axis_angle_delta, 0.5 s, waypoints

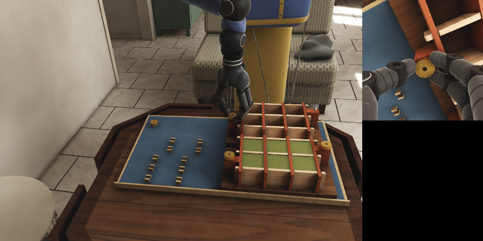R 834 -163 870, 0 0 -100, 49 87 0, 18, tips 0 -21 176, 15 19 178, -15 21 178. Camera 1769 -151 1493, -81 -16 -57, -14 99 -8

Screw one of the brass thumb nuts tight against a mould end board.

position: -0.1 0.3 -0.1; rotation: -0.01 0.00 -1.00 55.7; gripper: 0.3; thumb: 0.0 0.2 -0.1; index: 0.0 -0.1 0.0; middle: 0.0 -0.3 -0.1
